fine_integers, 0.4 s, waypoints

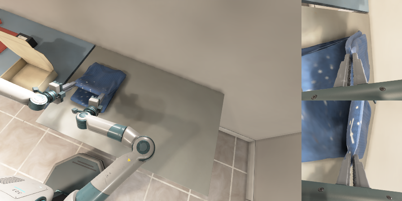R 685 -93 139, 82 15 -55, 56 -2 83, 7. L 692 126 138, 83 -3 -56, 56 -2 83, 7. Base. Camera 375 -450 983, 42 4 -90, 32 -94 10
68460,-9332,13894,16142,17202,10267,674,69216,12579,13804,16527,15997,8530,681,0,0,0

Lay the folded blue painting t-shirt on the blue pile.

66103,-9231,11527,16121,17229,10231,0,66863,12654,11376,16538,16046,8504,661,12,-13,4
